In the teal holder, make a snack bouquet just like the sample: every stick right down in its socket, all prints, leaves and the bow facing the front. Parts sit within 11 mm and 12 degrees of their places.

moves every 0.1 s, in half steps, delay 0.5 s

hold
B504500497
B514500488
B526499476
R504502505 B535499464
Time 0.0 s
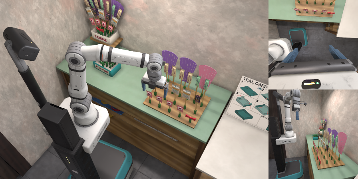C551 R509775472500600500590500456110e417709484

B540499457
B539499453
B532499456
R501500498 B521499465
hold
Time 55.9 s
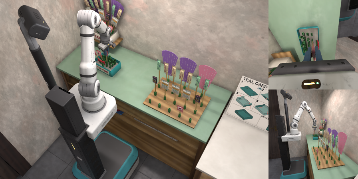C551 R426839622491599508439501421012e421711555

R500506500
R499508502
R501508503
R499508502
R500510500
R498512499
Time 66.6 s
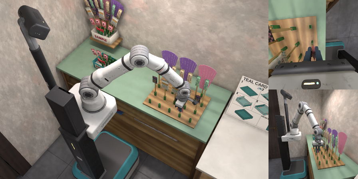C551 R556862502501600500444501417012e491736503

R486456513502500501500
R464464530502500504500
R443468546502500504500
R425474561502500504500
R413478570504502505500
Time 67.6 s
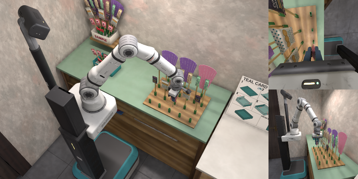C551 R542844513499600502444501417012e477722508

R410490575505502507500
R411492578505500507500
R413494579505500507500
R416496581507502508500
R418500584507502508500
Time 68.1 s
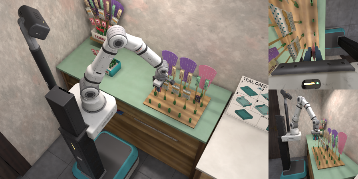C551 R519840532494600506443501418012e464712515

R420502585507502508500
R421502588505502507500
R421502588507502508500
R419502587507502508500
R420502585507502508500
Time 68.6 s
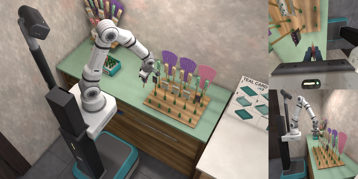C551 R496839552488599510442501419012e452707522

R421502588507502508500
R421502588508502509500
R421504588508502509500
R419504587507502508500
R419506587508500507500
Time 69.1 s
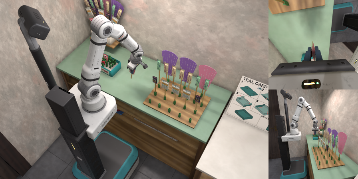C551 R475840574482597514440501420012e444706531

R424508583508502507500
R433510575507502508500
R451510557
R469510537502500504500
R484506519
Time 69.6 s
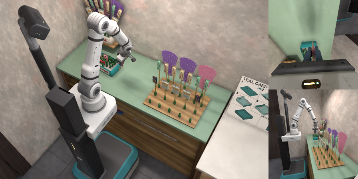C551 R453841596476595519439500421012e438708541

R496502507502500501500
R499500502
hold
hold
R500502500
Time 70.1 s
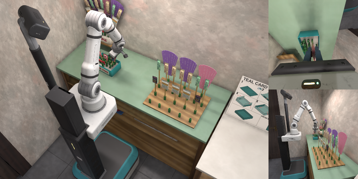C551 R440843611472593523439500421012e434711550

R499506502
R498508503
R498508503
R496508502
R496510502
R496510502
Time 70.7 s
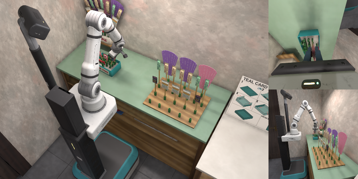C551 R439844611471593523438501421012e434711551

R498510503
R497510501
R496512502
R496512502
R496510502
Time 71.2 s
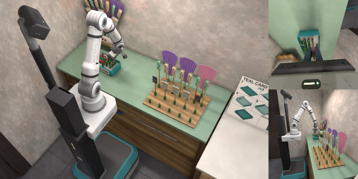C551 R438846612471593523439501421012e435712553

R496510502
R496510502
R498510503
R498510503
R496510502
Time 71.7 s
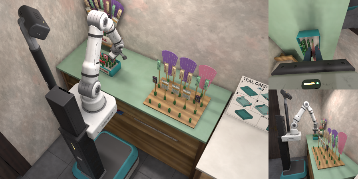C551 R438849613471593523438501421012e435714556

R496510502
R496512502
R496512502
R498510503
R498506503
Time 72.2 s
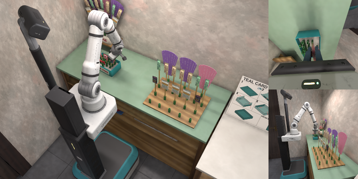C551 R437852613471593523439501421012e436716558

R499504502
R499506502
R499506502
R500500500
hold
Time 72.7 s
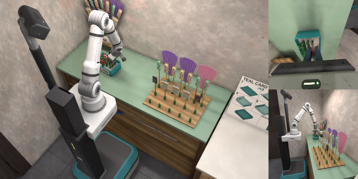C551 R436855614471593523439500421012e436717561

hold
hold
hold
hold
R500500500500500500514
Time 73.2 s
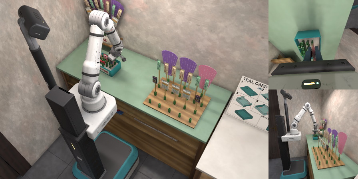C551 R436855614471593523439501421012e436718561

hold
hold
hold
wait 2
R505484496
R509468492
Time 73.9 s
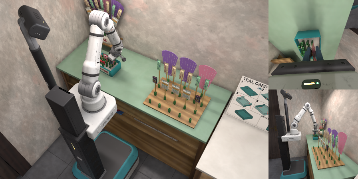C551 R436855614471593523439501421020e436718561

R514452487
R519446483
R530446476499500497500
R543454462498500496507
R561460447496500495500
R578466437495500493500
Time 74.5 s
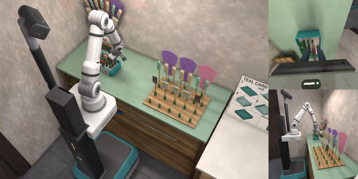C551 R437852614471593523439501421026e436716559

R588472429493498492500
R590476425492498491500
R590478425493498489500
R590480425493500489500
R590480425493500489500
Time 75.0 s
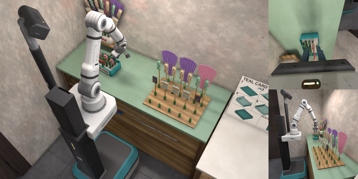C551 R446839605473594522438501421029e435709545

R592482426492498491500
R593482427492498491500
R592482426492500491500
R593482427493500489500
R593486427493498489500
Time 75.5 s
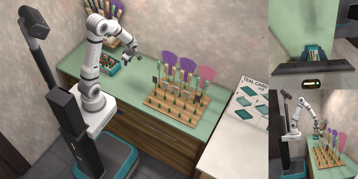C551 R470833586481597517439502421033e439705533

R595488428492496491500
R598490432492496491500
R599492433492496491500
R598496435491496492500
R595500440492496493500
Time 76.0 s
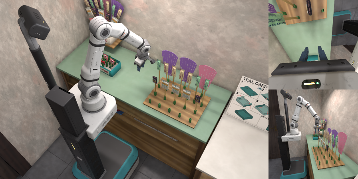C551 R493828567489599511440502420033e443705525

R587504446495496493500
R566508462497498494500
R545508478496498495500
R524506491
hold
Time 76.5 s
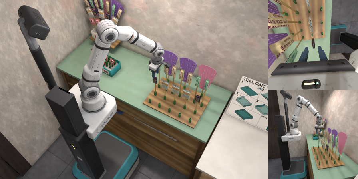C551 R518825549496600504442501418033e453708521

hold
hold
R500508500
R500518500
R498532499
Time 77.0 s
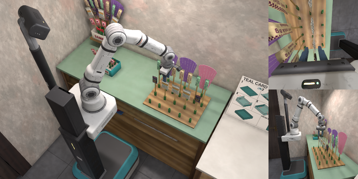C551 R534827541500600501444501417033e462712520

R500542500
R500548500
R502546501
R499538502
R499526502
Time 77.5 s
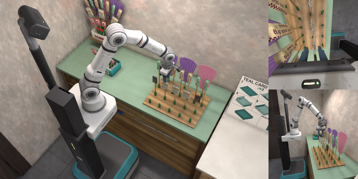C551 R534828540500600501444501417033e463712520

hold
hold
R499500497
R498500499500500500475
R500500500
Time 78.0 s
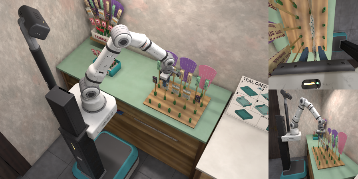C551 R534840541500600501444501417033e469716522

hold
hold
hold
hold
hold
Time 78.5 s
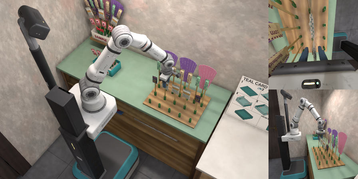C551 R534841540500600501444501417033e470717522

R500500500500500500496
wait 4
R500484500
R500468500
R498452499
R498448499
R501444505501502498500
